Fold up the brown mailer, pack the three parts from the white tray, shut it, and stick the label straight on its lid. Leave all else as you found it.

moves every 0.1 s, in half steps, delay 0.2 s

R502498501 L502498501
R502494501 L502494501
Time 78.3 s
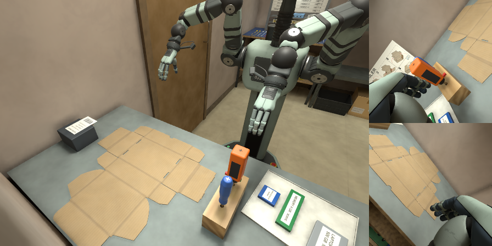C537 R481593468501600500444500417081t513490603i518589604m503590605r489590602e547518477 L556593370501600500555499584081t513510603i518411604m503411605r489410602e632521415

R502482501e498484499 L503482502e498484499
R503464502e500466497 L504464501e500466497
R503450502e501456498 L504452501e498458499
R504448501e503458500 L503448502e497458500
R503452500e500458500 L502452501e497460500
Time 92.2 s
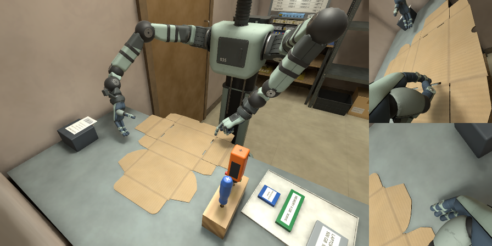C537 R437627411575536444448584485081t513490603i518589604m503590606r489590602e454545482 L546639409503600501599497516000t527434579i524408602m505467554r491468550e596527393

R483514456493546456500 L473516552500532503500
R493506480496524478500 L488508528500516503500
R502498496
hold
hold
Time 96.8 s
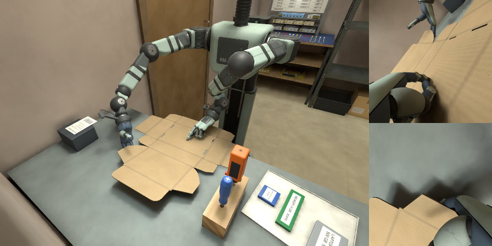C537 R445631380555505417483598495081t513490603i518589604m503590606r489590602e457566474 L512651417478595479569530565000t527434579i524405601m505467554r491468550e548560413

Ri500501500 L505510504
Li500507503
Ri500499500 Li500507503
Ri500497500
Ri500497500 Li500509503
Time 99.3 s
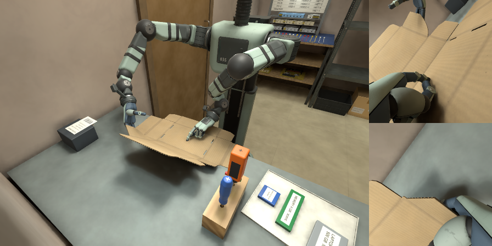C537 R455611391575505434461583461081t513490603i518590604m503590605r490592602e455544480 L512652417475594478568533565000t528434580i524405601m505467554r491468550e548562413

R546478566471480546500m500499500 Li500519506
R545486569471478546500r500496501 Lt500501500i499520506
R544496570470476544500 Li499519505
R540504572469474542500r500496501 L508514507
R539512573469472542500
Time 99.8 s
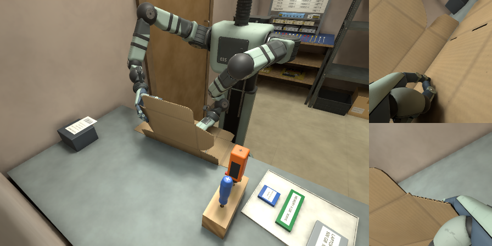C537 R468604412582522448444544430081t513490603i518589604m504590605r489591602e457529487 L512652416475594478568533565000t528435580i525405601m505467554r491468550e548562413

R540522572470478540500 Li499520505
R541530569470486534500 Lt500499500
R538538569470490530500e461558546 Li499521505
R537546567470492530500r500497502e455576567
R533554562471490531500e460586574
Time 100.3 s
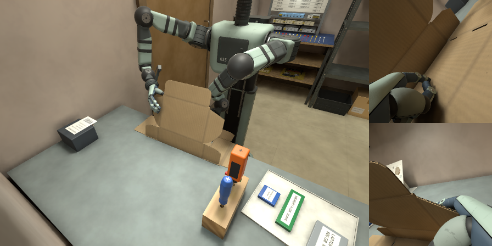C537 R477608429581537454449505414081t513490603i518589604m504589605r489590602e453533494 L512652417475594478568533565000t528435580i525406601m505467554r491468550e548562413

R530558558474488532500e472588570
R521542539482492523500e485562553 Li499521505
R509518516e495528534
R492482479510502490500r500496501 Li499522505
R474448444528508470500
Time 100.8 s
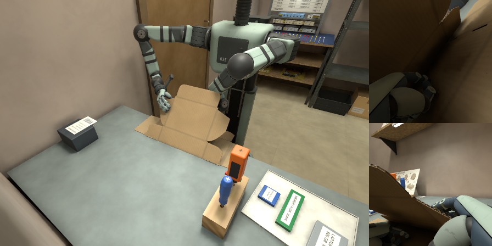C537 R485621445574545449459470414081t513489603i518589604m504590605r489591602e444553511 L512652417475594478568533565000t528434580i524406602m505467554r491468550e548562412

R461432420538512460500r500498500
R454438410540512460500r500500499 Li499522504
R454450410539516459500 Li499522504
R455464411539522454500r500501499 Li498523504
R457480417537524453500
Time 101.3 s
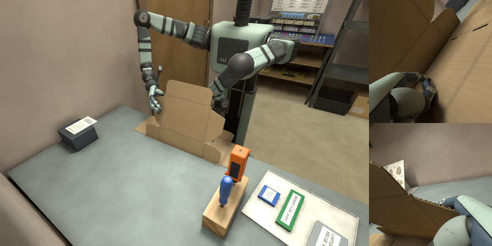C537 R476608428582536455449508414081t513489603i518589604m504589605r490588603e448537507 L512652416475594478568533565000t528434580i525407601m505467554r491468550e548562412

R459490421535526452500
R455498429533526454500r500501500 Li498523505
R448506439530524456500 L510516507i498524505
R432514471527524466500
R412522512525526477500 Li498524505
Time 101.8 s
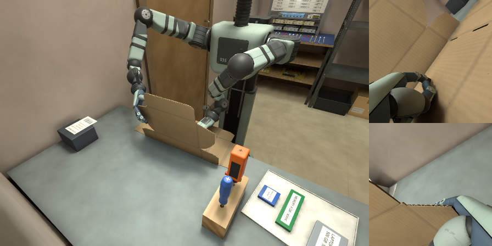C537 R463604406582517445447557438081t513489603i518589604m504589605r490590602e452533497 L512652416475594478568533565000t528434580i524407601m505467554r491468550e548562412

R402530539527534483500
R405540550532544489500 L510514507
R436530537525534494500 L510514507
R476514515
R498502501503504500500
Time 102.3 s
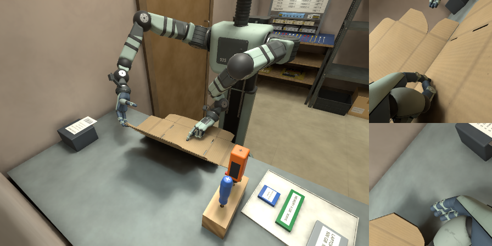C537 R439613411565519426446579473081t513489603i518589604m504589605r490590602e449537499 L512652416475594478568533565000t528434580i524408602m505467554r491468550e548562412

hold
R503498500
Rt508505502i500503499m500501500
Rt533525500i502512494m500508499r499504499
Rt549550488i503520489m500520496r498512496 Li497524505
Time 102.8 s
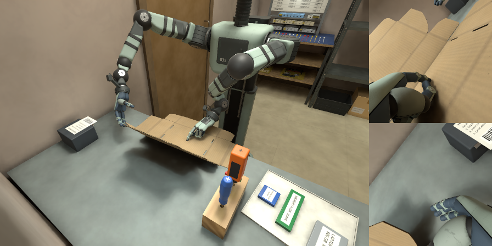C537 R437614412562521425445580477081t513489603i518589604m504589605r490590602e450536500 L512652416475594478568533565000t528434580i525407602m505467554r491468550e548562412

Rt540570470i504524483m500529489r497519491
Rt506574460i503520483m500529483r497522486
Rt487552469
Rt487525483m500508493
Rt491508496i501500500m500500499
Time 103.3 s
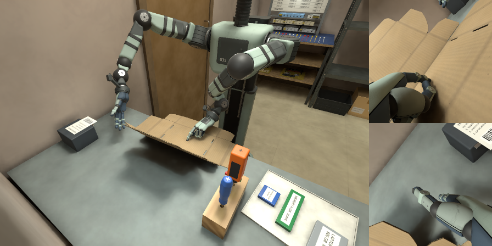C537 R437613412562521425445580477037t563570573i522616587m504623592r486612591e450536500 L512652416475594478568533565000t528434580i524408602m505467554r491468550e548562412

Rt495498505i502495504m500470517r500489508
Rt491491512i502485512m500425510r503450515
Rt484485514i502480514m501413473r505420490
Rt481485510i501485509m501440449r505431456
Rt485492505i501492504r503464452
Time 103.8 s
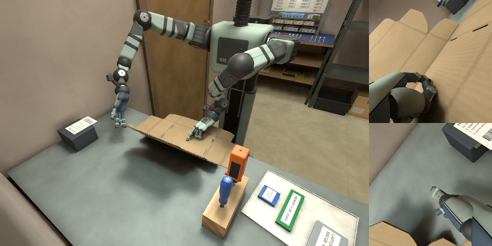C537 R437613412562521425445580477000t545579572i524607595m503573605r488584602e450536500 L512652416475594478568533565000t528434580i524408602m505467554r491468550e548562412

Rt492497501i500498500
Rt498498501i500499500
Rt499497500i500501499m500501498r500501495
R509520509504496482500t500498500
R517550520507490455500 Li498524505
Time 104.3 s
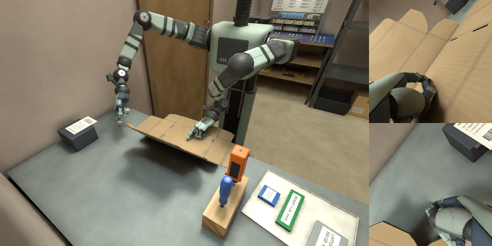C537 R437613412562521425445580477000t528568580i524591604m505533555r492530553e450536500 L512652416475594478568533565000t528434580i524408602m505467554r491468550e548562412

R521570529509488441500
R525572531511488440500 Li498525505
R539560516510490453500
R556544491506492471500
R557514493507480482500
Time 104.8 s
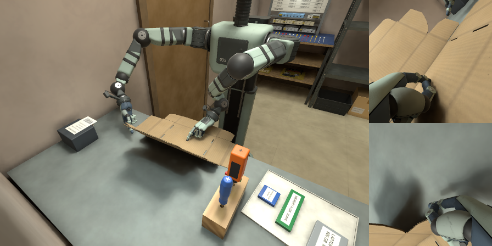C537 R443627418573496431487597481000t528566580i524589604m505534554r492531550e445556501 L512652416475594478568533565000t528434580i524408602m505467554r491468550e548562412

R547486517514462485500
R543470528517462485500i501503498 Li498524504
R551464522518472487500
R561470510512486493500i500503498
R568478495505494496500i499503497 Li498523504
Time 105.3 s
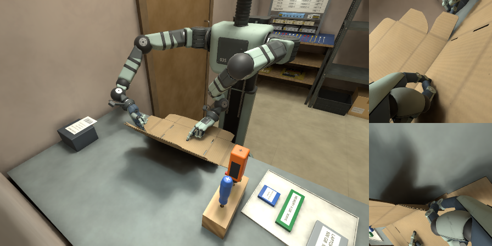C537 R455628420585489448506599490000t528566580i524590604m505534554r492531550e446563497 L512652416475594478568533565000t528434580i525408602m505467554r491468550e548562412

R566490479502500499500i499504497
R562502467500504500500i499503497 L510514507
R551512455500512500500i500502497 Li498523504
R539520449500520500500i500501498 L510516507
R525516479i500501498
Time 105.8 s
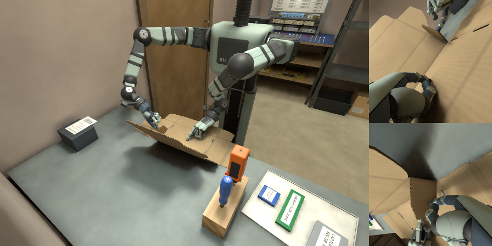C537 R472623418587489452510599496000t528566580i524593601m505534554r492531550e448553493 L512652416475594478568533565000t528434580i524408602m505467554r491468550e548562412

R509504526500498500500
R488492561500490500500i500500499e491484524
R471486576498490501500i500500501 Li497522504
R461486578491492511500i500499502
R458488571480494530500
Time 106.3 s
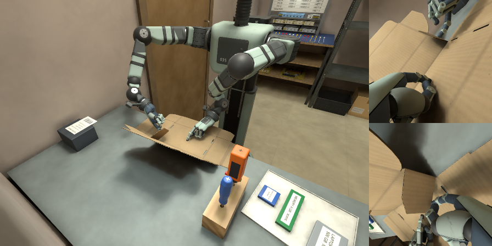C537 R476626418584489447510599495000t528566580i524593599m505534554r492531550e448552493 L512652416475594478568533565000t528434580i525408602m505467554r491468550e548562412

R461492556472494543500i500497502 Li498522504
R466496542467492549500i500498502
R463504524469490555500i500499501
R458512506473488557500i500501500
R452518485478484558500
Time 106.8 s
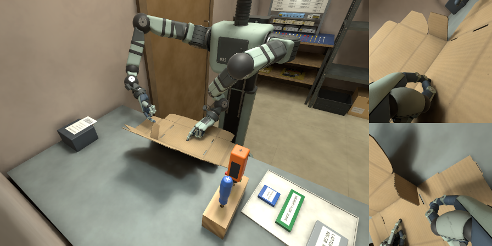C537 R464624437588508454477593472000t528566580i524591602m505534554r492531550e448540503 L512652416475594478568533565000t528434580i524408602m505467554r491468550e548562412

R448524469484482559500
R464518472489486543500
R488508487496494518500
Li498522504
hold
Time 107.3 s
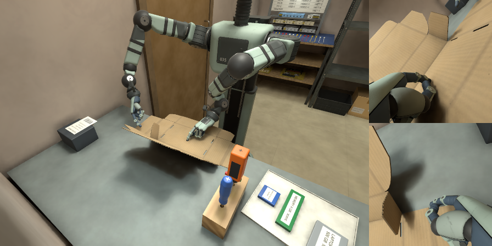C537 R452630432583541462444568453000t528566580i524592602m505534554r492531550e450537496 L512652416475594478568533565000t528434580i524408602m505467554r491468550e548561412

hold
R499504496500500503500 L510508507
R496510491499498506500 L512496506
R496512488500496507500 L512486506502502489500
R499512491 L510482507499506486500i498517503
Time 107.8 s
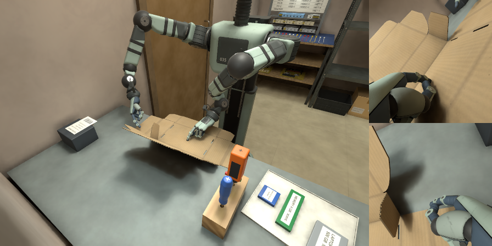C537 R452631432582542462443567453000t528566580i524592602m505534554r492531550e451537495 L512651416476595478568532565000t528434580i524410602m505467554r491468550e548561412

R501512494500498503500 L509482509501516477500i499510502
R500510497500498503500 L504480509500528466500i500504501
R502508499 L500478507504538462500i500500501
R502508499 L498478504510544463500i500494499
R502508499 L498480497514550468500i501486497
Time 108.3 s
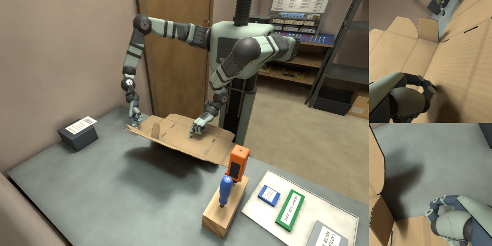C537 R451635430582545464442565451000t528566580i524592602m505534554r492531550e451540493 L513647417490597479580520556000t528434580i523426606m505467554r491468550e551549411

R503506500 L499482491520556473500i501485496e576462452
R503506500 L500486483526562478500e578484448
R503506500 L502490472529564482500e564502456
R501506502 L500494463529566486500i500498499e544514468
R501506502 L498500457529566489500e519530479
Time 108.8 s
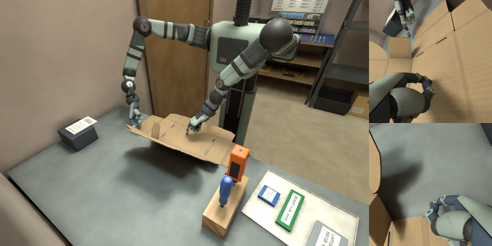C537 R450637430582545464442565451000t528566580i524592602m505534554r492531550e450542492 L513643416513599495599487506000t528434580i524409603m505467554r491468550e567534401

R501506502 L496502454526568491500
R503504500 L495504452524568492500
R504502502500500503500 L496504468516548495500
L502500489506520498500
R504498502500500500500 L504498499
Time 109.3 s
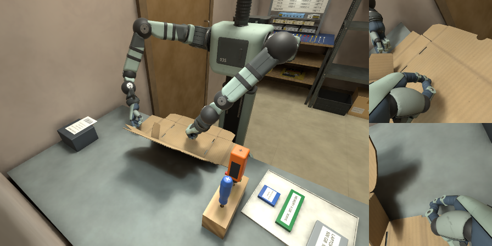C537 R450639430581545464442565451000t528566580i524592602m505534554r492531550e450544492 L511643404524597508582484445000t528434580i524408602m505467554r491468550e571542396

L504498502
hold
hold
hold
R500498500
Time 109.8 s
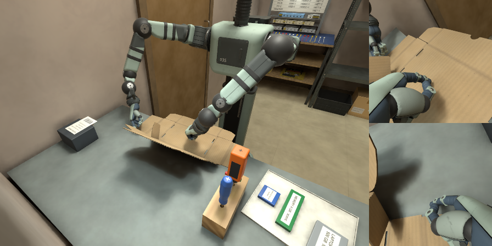C537 R451639430581546464442565451000t528566580i524592602m505534554r492531550e450543492 L512643404524597508579485441000t528434580i524408602m505467554r491468550e569543397

hold
R503498500 L504498502
hold
hold
R503500500
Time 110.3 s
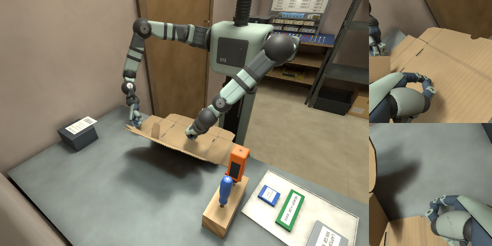C537 R450639430581546464442565451000t528566580i524592602m505534554r492531550e450544492 L512643404525597508579485441000t528434580i524408602m505467554r491468550e569543397

R504506502
R505510506
R508508511
R512504516
R511502519
R513500521
